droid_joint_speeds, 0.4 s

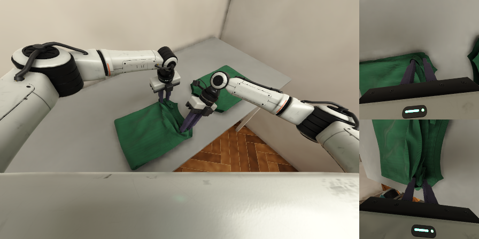R joints 59 29 -74 86 96 -78 24, 400 -27 847, -33 46 -82, 33 -76 -56, 26. L joints 85 8 -105 62 -99 76 87, 581 84 851, 14 15 -98, 51 -86 -6, 26. Torso joints 396. Base. Head 0 58. Camera 139 0 1350, 53 0 -85, 0 -100 0

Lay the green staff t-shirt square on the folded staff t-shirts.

[0.04, 0.08, 0.06, -0.08, 0.07, -0.10, -0.14, 0.80, -0.01, -0.22, 0.04, -0.31, 0.04, 0.04, -0.11, 0.79, 0.000, 0.000, 0.000, 0.000, 0.00, 0.00]
